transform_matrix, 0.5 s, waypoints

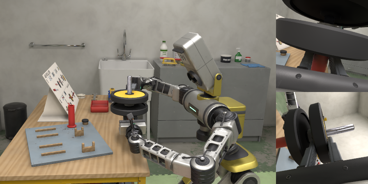R 395 -66 238, 36 93 0, 0 -1 100, 26. L 423 0 153, -6 -96 26, -100 6 0, 33. Base. Camera 711 1316 618, -23 -94 -26, -97 23 2
right matrix: -0.933 0.005 0.360 0.395 0.360 -0.005 0.933 -0.066 0.006 1.000 0.003 0.238; gripper: 0.026
left matrix: 0.020 -0.998 -0.061 0.423 0.255 0.064 -0.965 0.000 0.967 0.003 0.255 0.153; gripper: 0.033
base: 0.000 0.000 0.000

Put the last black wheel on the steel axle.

right matrix: -0.933 -0.006 0.359 0.394 0.359 0.003 0.934 -0.066 -0.007 1.000 -0.001 0.230; gripper: 0.000
left matrix: 0.019 -0.998 -0.062 0.423 0.259 0.064 -0.964 0.000 0.966 0.002 0.259 0.154; gripper: 0.001
base: 0.000 0.000 0.001
